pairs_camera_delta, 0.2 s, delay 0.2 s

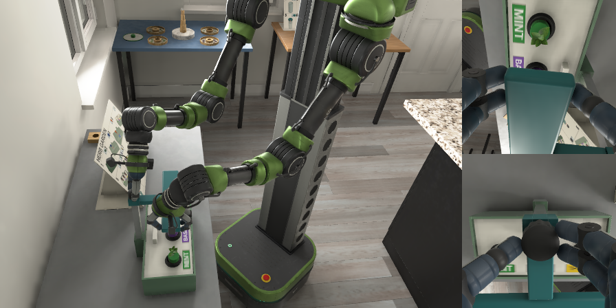R -299 117 1104, -23 76 60, -22 -64 73, 28, tips 0 -22 145, 12 22 147, -12 23 146. L -179 213 1060, -9 62 78, -99 4 -14, 50, tips 0 33 145, 12 -33 146, -12 -34 146. Base. Camera 1916, 6 -77 -64

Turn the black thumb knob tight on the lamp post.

R: position x=-1 y=+0 z=+0 rotation rx=+3.2 ry=-40.7 rz=-34.4 grip=-2 thumb thumb_x=+0 thumb_y=+2 thumb_z=-1 index index_x=+0 index_y=-1 index_z=+0 middle middle_x=+0 middle_y=+0 middle_z=+0 | L: position x=+0 y=+0 z=+0 rotation rx=-0.1 ry=-0.1 rz=+0.1 grip=-15 thumb thumb_x=+0 thumb_y=-13 thumb_z=-3 index index_x=+0 index_y=+12 index_z=-3 middle middle_x=+0 middle_y=+12 middle_z=-2
